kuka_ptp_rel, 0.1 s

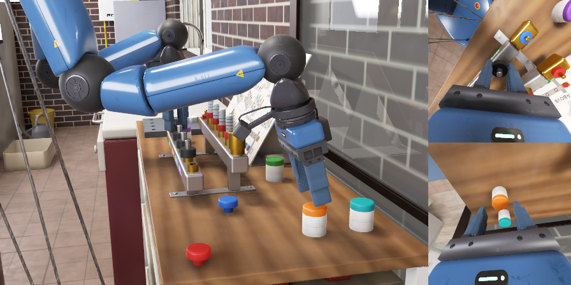R joints 22 14 90 5 -90 -21, 544 -383 977, 26 0 -97, 1 100 0, 58. L joints -19 -5 117 0 -112 -41, 373 114 993, -1 0 -100, 86 50 0, 32. Torso joints 834. Base. Camera 245 -1114 1261, 17 95 -25, 98 -19 -2

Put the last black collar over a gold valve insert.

L: PTP_REL {A1 0.08, A2 -0.14, A3 0.12, A4 0.15, A5 0.17, A6 -11.59}
L: GRIP(0.0)
